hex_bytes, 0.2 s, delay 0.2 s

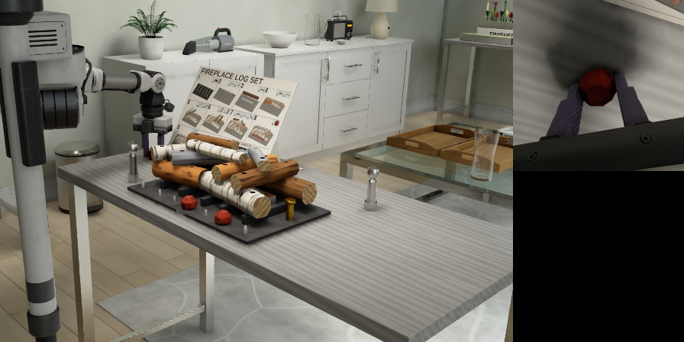R -307 546 1882, -1 100 1, 96 1 -28, 37. Base. Camera 565, 1 30 95, 100 -2 0

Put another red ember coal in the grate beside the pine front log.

70C7F86DC800800800FFF800800800
